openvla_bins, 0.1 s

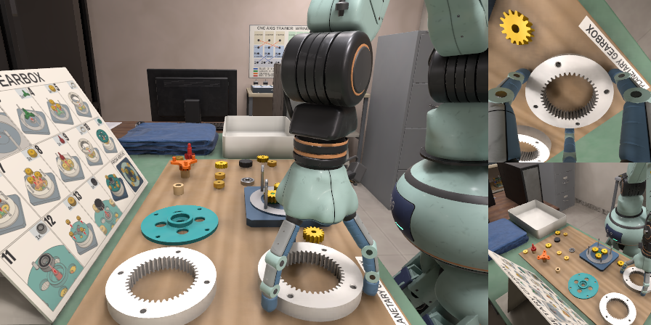R 84 141 414, -1 95 31, 21 31 -93, 131, tips 0 -74 148, 63 37 148, -64 37 148. Base. Camera 288, 1 -95 -31

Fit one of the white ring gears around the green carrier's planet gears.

128 128 128 128 128 128 200 128 140 129 112 119 129 144 119 130 128 128 128
